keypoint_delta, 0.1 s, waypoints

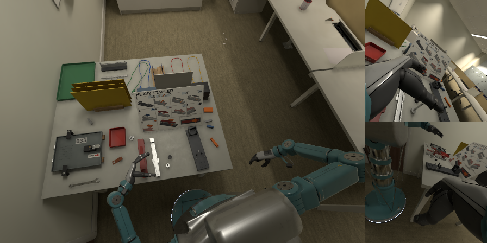R 509 1061 210, -7 94 -33, -98 0 20, 40, tips 15 9 124, 15 84 125, 7 44 74. L -124 914 175, 93 15 34, 36 -9 -93, 96, tips 15 12 123, 21 -106 124, 4 -106 125. Base. Camera 1966, 4 91 42, 100 -5 0

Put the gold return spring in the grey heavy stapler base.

R500500498500501503499500502t500500500m500500500 L500500500 B483505500
